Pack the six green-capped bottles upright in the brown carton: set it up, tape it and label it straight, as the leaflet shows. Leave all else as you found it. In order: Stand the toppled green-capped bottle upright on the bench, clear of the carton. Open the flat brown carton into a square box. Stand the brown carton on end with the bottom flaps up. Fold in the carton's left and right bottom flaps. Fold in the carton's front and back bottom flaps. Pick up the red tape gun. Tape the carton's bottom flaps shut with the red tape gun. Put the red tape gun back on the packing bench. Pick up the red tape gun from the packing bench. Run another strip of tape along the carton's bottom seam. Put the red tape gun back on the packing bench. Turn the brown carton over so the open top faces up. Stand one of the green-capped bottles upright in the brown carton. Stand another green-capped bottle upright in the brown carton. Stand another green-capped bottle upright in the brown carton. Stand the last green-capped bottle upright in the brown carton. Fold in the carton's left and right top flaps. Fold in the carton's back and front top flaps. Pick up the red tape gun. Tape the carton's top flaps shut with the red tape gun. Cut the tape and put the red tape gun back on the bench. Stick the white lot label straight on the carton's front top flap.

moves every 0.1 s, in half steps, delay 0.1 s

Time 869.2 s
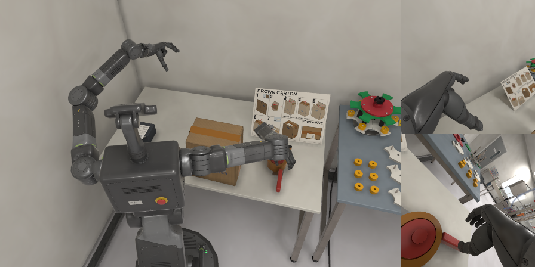C547 R582842511503595468593486465051t515514625i521579626m504579625r487580621l472582609e558757469 L446720585552585506460531413096t515512623i524397625m506394625r490460567l478461563e354718514

L496502499501500498500t500493501i500501500m500503500l501500497
L490536512511506493500t500487501i500507500m500508500
L482576527519512487500t500484501i500510500m500513500
L474598533524514484500t500486500m500513500
L472602534527512484500t500486500i500508499m500512500
L470600527527506484500t500486500i500511499m500512500e462592499
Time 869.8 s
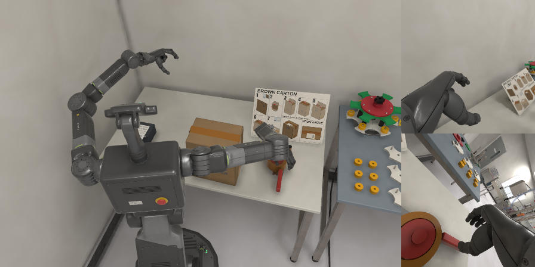C547 R582842511503595468593486465051t515514625i521579626m504579625r487580621l472582609e558757469 L443734590559580512457543421075t515496624i523407626m506406625r490460566l479461560e348732516

Re500496500 L468600520526502485500t500487500i500512500m500512500
L463598513526498488500t500489500i500512500m500512500
L457596511527494489500i500512500m500512500
L451602508525490489500t500499500i500505500m500505500
L449596502523486491500t500499500i500505500m500505500
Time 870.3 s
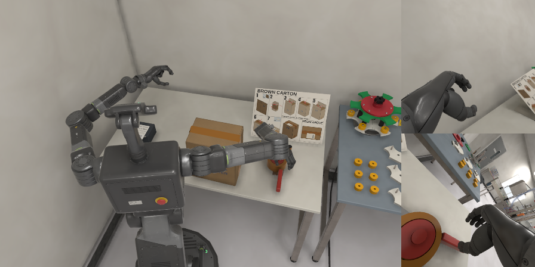C547 R582842511503595469593486465051t515514625i521579626m504579625r487580621l472582609e558756469 L435760597568567530463566435040t515479624i523424625m506424625r490460566l479461560e337756513

L448594493522484495500t500501500i500501500m500501500l500500499
L447590489520482498500t501493499i500504499m500504499r500500498l500499498
L441588487518478500500t500498500i500502500m500501500r499500500l500500499
L439588483517476501500t500494499i500503500m500503499r500500499
L436588477515474504500t500502501i500499501m500500501r500500501l500500501
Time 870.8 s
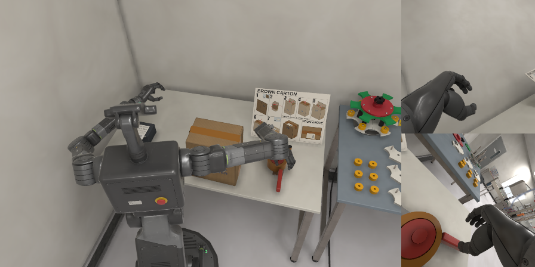C547 R582842511503595468593486465051t515514625i521579626m504579625r487580621l472582609e558756469 L421784596564557552475579444030t515475624i523430625m506430625r490460565l479461559e333787499

L437584473513474506500t500498500i500501500m500501500
L435584469511474509500t500503501i500499500m500499501
L433580465508474509500
L434574460507472511500
L437572457508472512500t500501500
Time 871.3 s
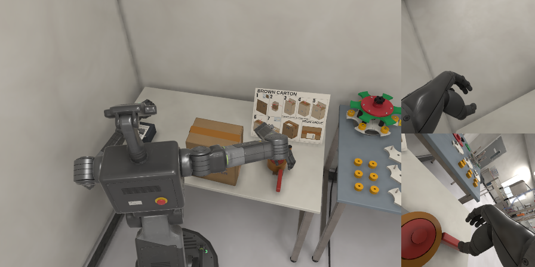C547 R582842511503595468593486465051t515514625i521579626m504579625r487580621l472582609e558756469 L403807590545553571482584448031t515476624i523430625m506430625r490460566l479461560e340812475

L435570453506474515500
L435568450503474515500
L434566447501474517500
L437564444501472517500
L436562443501472517500
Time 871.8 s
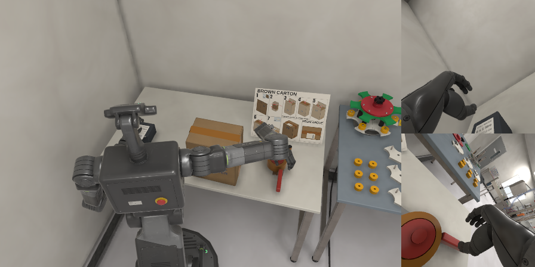C547 R582842511503595469593486465051t515514625i521579626m504579625r487580621l472582609e558756469 L385826577519555582484584448032t515477624i523429625m506430625r490460566l479461560e350824451

L440560447501474517500
L460540466500484513500
hold
L496500502
hold
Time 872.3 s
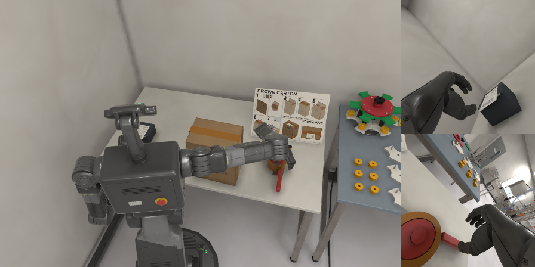C547 R582842511503595469593486465051t515514625i521579626m504579625r487580621l472582609e558756469 L373838566498555583483582445032t515477624i523429625m506430625r490460566l479461560e359826437

hold
hold
L499500502
L498500506
hold
hold
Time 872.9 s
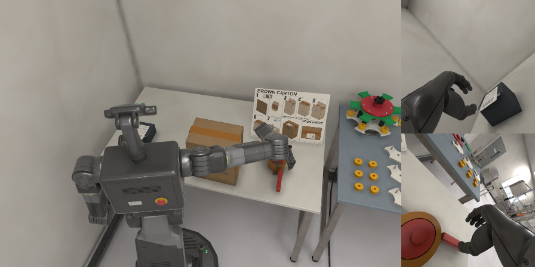C547 R582842511503595469593486465051t515514625i521579626m504579625r487580621l472582609e558756469 L373838567498555583483582445032t515477624i523429625m506430625r490460566l479461560e359826437

hold
L501526508
L504554517
L506560524501500498500
L507550526
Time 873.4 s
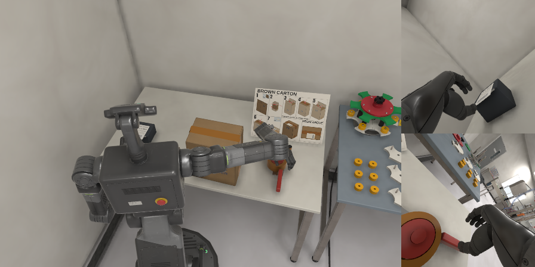C547 R582842511503595469593486465051t515514625i521579626m504579625r487580621l472582609e558756469 L373845570498555583483582445032t515477624i523429625m506430625r490460566l479461560e359826440

L507532529
L506518534
L503508537
L503504534
L502502523
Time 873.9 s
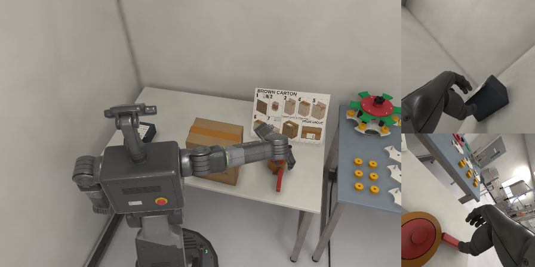C547 R582842511503595469593486465051t515514625i521579626m504579625r487580621l472582609e558756469 L375852578498555584483582446032t515477624i523429625m506430625r490460566l479461560e361826450

hold
hold
Lt500497500i500502500m500503500
Lt500495500i500504500m500505500
Lt500495500i500504500m500505500
Lt500495500i500504500m500506500
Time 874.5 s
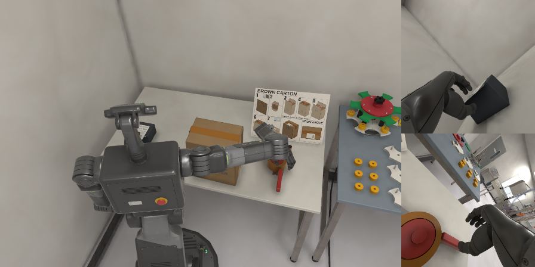C547 R582842511503595469593486465051t515514625i521579626m504579625r487580621l472582609e558756469 L375852580498555584483582446028t515475624i523431625m506432626r490460566l479461560e362825453

Lt500496500i500504500m500505500
Lt500496500i500504500m500506500
Lt500496500i500504500m500506500
Lt500496500i500505500m500506500
Lt500495500i500505500m500506500
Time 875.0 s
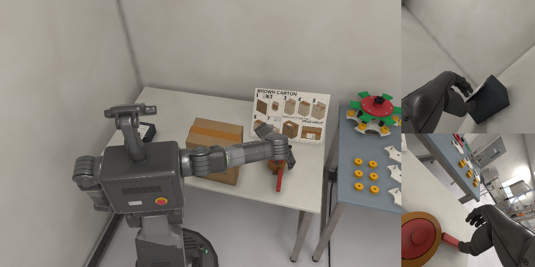C547 R582842511503595469593486465051t515514625i521579626m504579625r487580621l472582609e558756469 L375852580498555583483582445014t515468624i523437625m506441626r490460566l479461560e362825453

Lt500495500i500505500m500503500
Lt500495500i500505500m500500499
Lt500495500i500505500m500500499
Lt500495500i500500499
Lt500496498i499504498m500504499r500500499
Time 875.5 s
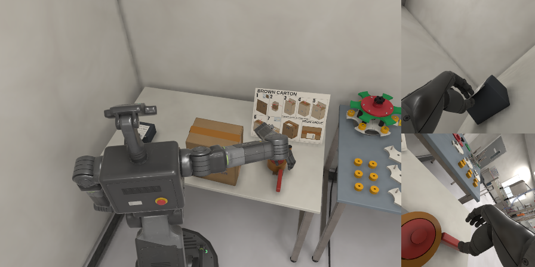C547 R582842511503595469593486465051t515514625i521579626m504579625r487580621l472582609e558756469 L375852580498555584483582446004t515462625i524442626m506444625r490460566l479461560e362825453

Lt500491496i499507497m499507498r500500497l500500497
Lt501487494i498509497m499509496l501500497
Lr500500497
Lr500500497l501499497
Lt502491497m500509496r500500497
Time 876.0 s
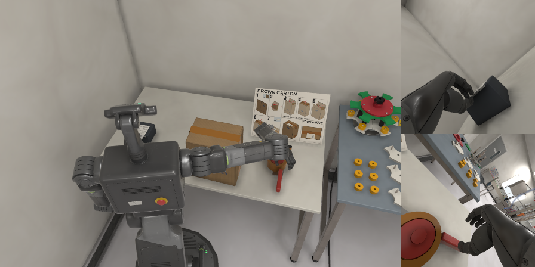C547 R582842511503595469593486465051t515514625i521579626m504579625r487580621l472582609e558756469 L375851580498554584483583446000t515459623i523444625m506444625r490460563l479461557e362825453

Lr500500497
Lr500500497l500500498
hold
Lr500499497l500500498
L498504499
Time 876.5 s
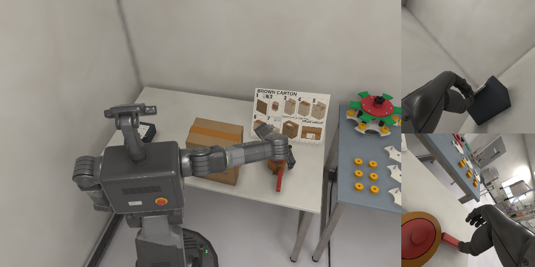C547 R582842511503595469593486465051t515514625i521579626m504579625r487580621l472582609e558756469 L375851580498554584483583446000t516459623i523444625m507445625r491460559l479460553e362825453

L496496492
L497488485t500491497r499499499l500499499
L495482478
L493474474
L495454481r500499499l500499499
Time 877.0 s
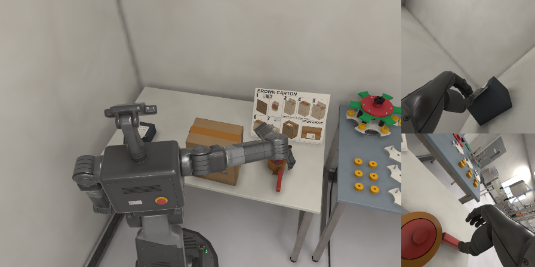C547 R582842511503595468593486465051t515514625i521579626m504579625r487580621l472582609e558756469 L375848577498555583483582445000t516458623i523445625m507447625r490459557l478459552e361826450

L496436489t500496498i500503499m499504497
L497420495m499504498r500498499
L497408495t500495498
L497402495m500503499
L497408495
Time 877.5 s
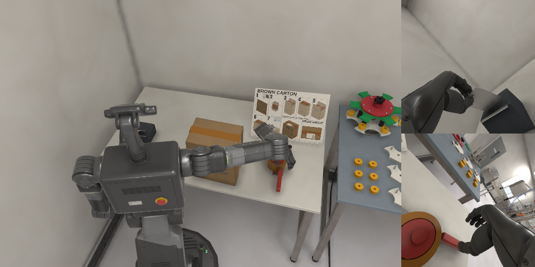C547 R582842511503595469593486465051t515514625i521579626m504579625r487580621l472582609e558756469 L374829574498555583483582445000t515459623i523446624m506448624r490457556l478458551e361826445

L498442496
L498478499
hold
hold
hold
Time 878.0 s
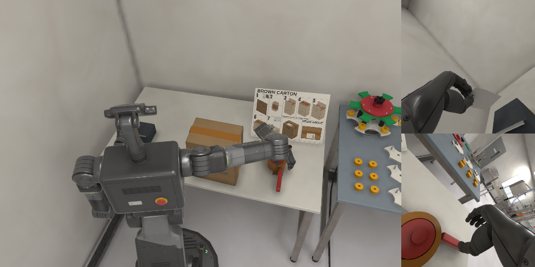C547 R582842511503595469593486465051t515514625i521579626m504579625r487580621l472582609e558756469 L374819574498555583483582445000t515459623i523446624m506448624r490457556l478458551e361826445

hold
L497500500
hold
hold
hold
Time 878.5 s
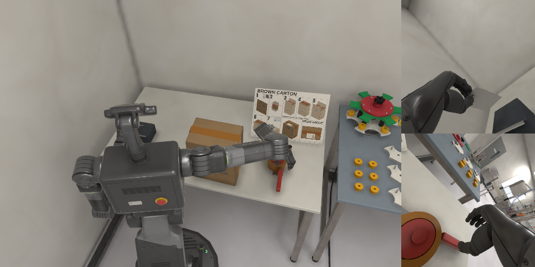C547 R582842511503595469593486465051t515514625i521579626m504579625r487580621l472582609e558756469 L374819574498555583483582446000t515459623i523446624m506448624r490457556l478458551e361826445

Rt504503500i500504500m500501500
Rt530518498i501519498m500513502r500504501
Rt550541485i503542489m500539499r499516500l497508498
Rt549561468i505552478m500559487r497540494l493522492
Rt521569455i504541477m500557477r496551484l490531484
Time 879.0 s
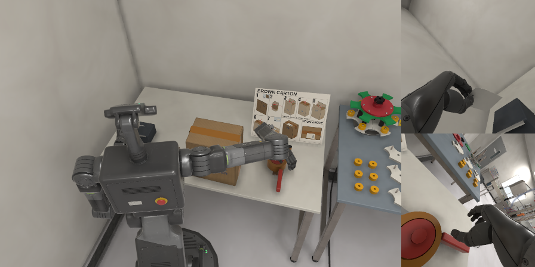C547 R582842511503595469593486465053t554538619i523609621m504604627r487590622l471586608e558756469 L374819574498555583483582446000t515459623i523446624m506448624r490457556l478458551e361826445

Rt489556461i502520485m501536478r496547476l492528483 Li500502500m499504498
Rt485530478i501509491m501514489l494519485
Rt487512493i501506494m500506494l497511490
Rt495503498m500503497r500503496l498505494
R499494507502492501500 L510478501500504500500
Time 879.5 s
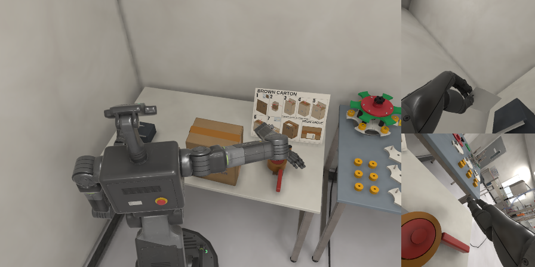C547 R582842511503595469593486465029t558603575i527642598m504652604r482644598l460622587e558756469 L374819574498555583483582446000t515459623i523446625m506448624r490457556l478458551e361826445

R501492517503478503500t498501500 L532440506500514500500
R504488527505468504500 L550408508500520500500
R504488529503464505500 L555402510500522500500e474488556
R503488531503464505500 L555402510500524500500e474484562
R502488528506464505500t501500499 L555406510500524500500
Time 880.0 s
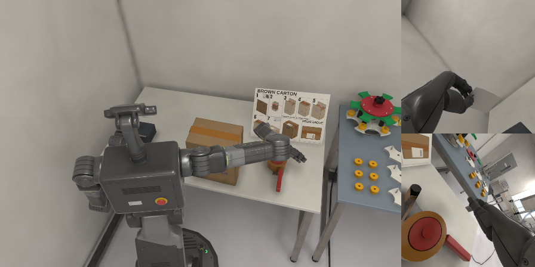C547 R583840517506596472599490488030t556604575i527643597m504653602r483645597l460622585e559755467 L385801576510555583476582448000t515459623i523446625m506448624r490457556l478458551e356825453

R504484527506464505500 L556410508503524500500
R501484524506464505500t500500499 L557420506503524500500
R500482521505464504500t499500500 L559434505500526500500
R500480518503462505500 L560444503500526500500
R500478516505462507500 L560456503503526500500
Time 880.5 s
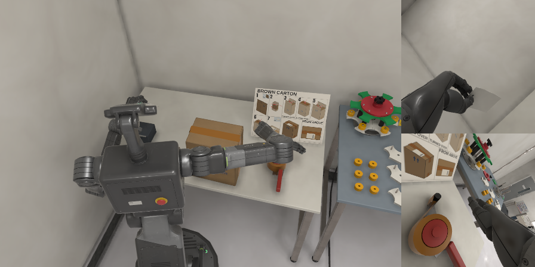C547 R584837524510597479598494521029t555604574i527643597m504653602r483645597l460622585e561751461 L402780578528555579464582456000t515459623i523446625m506448624r490457556l478458551e350818471

R500476513506462505500 L561464502503524500500
R498474512506462505500 L564472499501526498500
R498472509505462507500 L565476497500526500500
R495470506505462507500 L562480498502526501500t499494499i499503499
R490468502505462507500 L562482495503526500500t499495499
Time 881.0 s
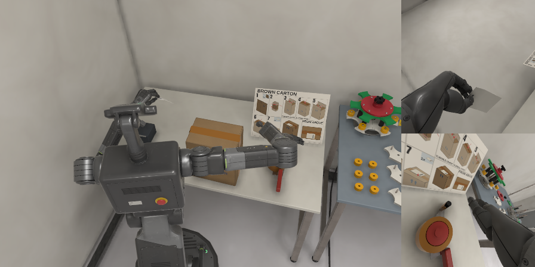C547 R585831527511599486584498554029t555604574i527643597m504653602r483645597l460622585e562746452 L420772578545554571455583466000t515459623i523446625m506448624r490457556l478458551e346809484

R488466498505462507500 L563488490501526498500t499494499
R487464494506462505500e499482452 L564492489501526498500
R484462491506462505500e497484448 L564496489503526500500t500494498i500504499m500505498
R481460489505462507500 L566498487502526501500e509466536
R479460488505462507500 L563498485500524500500t500493497i499505498m500506497e513466534
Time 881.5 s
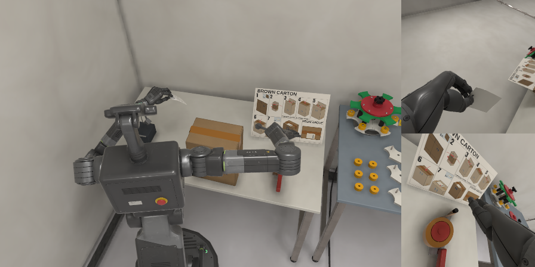C547 R581822527509599494560499580029t555604574i527643597m504653602r483645597l460622585e562741440 L438770575561553560448583479000t515459624i523446625m506448625r490457556l478458551e344800495

R475460487505460507500 L565500482500526500500t500491497e516468534
R470458485505460507500 L562500479503526500500t500490496
R466458484505462507500 L562502476503526500500
R460460482505462507500 L560502475501526498500
R456460481505460507500 L561504471500526500500
